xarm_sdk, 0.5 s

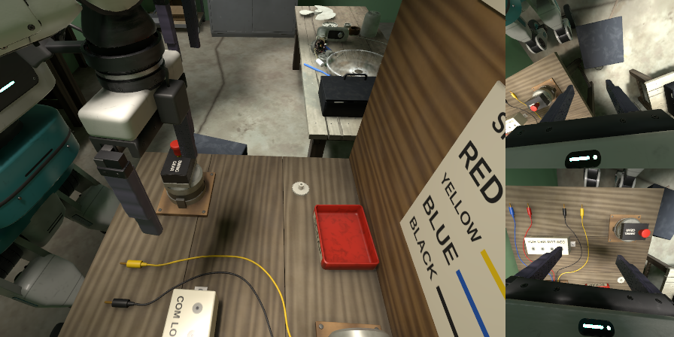R 500 -93 211, 0 0 -100, 0 100 0, 128. L 384 287 226, 4 -3 -100, 17 99 -2, 75. Base. Camera 664 -322 516, -14 67 -73, 98 19 -1
right.set_servo_cartesian([499.5, -93.2, 210.6, 180.0, 0.0, 180.0])
right.set_gripper_position(850)
left.set_servo_cartesian([383.8, 287.4, 226.4, -178.6, 2.3, 170.3])
left.set_gripper_position(501)
base.move(0.0, 0.0, 0.0)

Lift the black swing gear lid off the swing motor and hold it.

right.set_servo_cartesian([499.4, -93.1, 210.7, 180.0, 0.0, 180.0])
left.set_servo_cartesian([398.7, 220.3, 212.4, -176.5, 7.3, 150.7])
left.set_gripper_position(453)
